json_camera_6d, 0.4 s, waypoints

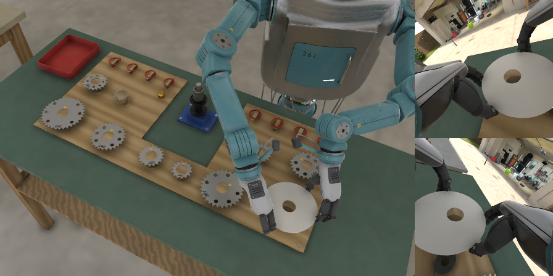R 149 201 986, 17 57 80, 19 78 -60, 66, tips 14 6 124, 23 88 125, 6 85 125. L 287 179 1008, -20 63 75, -25 -77 58, 66, tips 14 -6 124, 24 -88 125, 6 -85 125. Base. Camera 960, 2 -62 -79
{"right": {"position": [0.149, 0.201, 0.986], "rotation": [0.966, -0.257, -0.026, 0.191, 0.780, -0.596], "gripper": 0.066, "thumb": [0.014, 0.006, 0.124], "index": [0.023, 0.088, 0.125], "middle": [0.006, 0.085, 0.125]}, "left": {"position": [0.287, 0.179, 1.008], "rotation": [-0.946, 0.073, -0.315, -0.254, -0.771, 0.585], "gripper": 0.066, "thumb": [0.014, -0.006, 0.124], "index": [0.024, -0.088, 0.125], "middle": [0.006, -0.085, 0.125]}, "base": [0.000, 0.000, 0.000]}

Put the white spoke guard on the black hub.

{"right": {"position": [0.180, 0.137, 0.986], "rotation": [0.966, -0.258, -0.024, 0.193, 0.779, -0.596], "gripper": 0.065, "thumb": [0.015, 0.006, 0.124], "index": [0.024, 0.087, 0.125], "middle": [0.006, 0.086, 0.125]}, "left": {"position": [0.318, 0.116, 1.008], "rotation": [-0.946, 0.072, -0.315, -0.253, -0.771, 0.585], "gripper": 0.064, "thumb": [0.016, -0.007, 0.124], "index": [0.024, -0.087, 0.125], "middle": [0.006, -0.085, 0.125]}, "base": [0.000, -0.001, -0.001]}
